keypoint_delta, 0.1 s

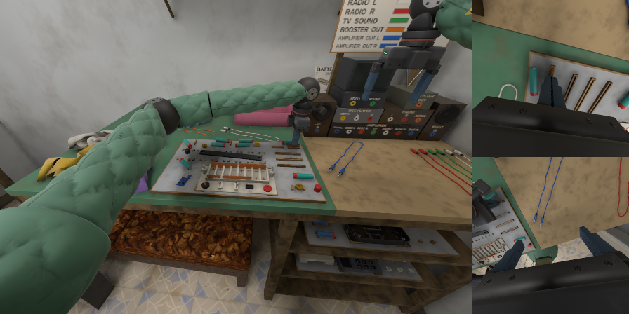R 434 144 499, 0 100 0, 98 0 -21, 110. L 246 368 633, 0 100 0, -8 0 -100, 1. Base. Camera 1231, 0 57 82, 100 0 0

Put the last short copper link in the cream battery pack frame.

L498470498501500505500500496 B500500500
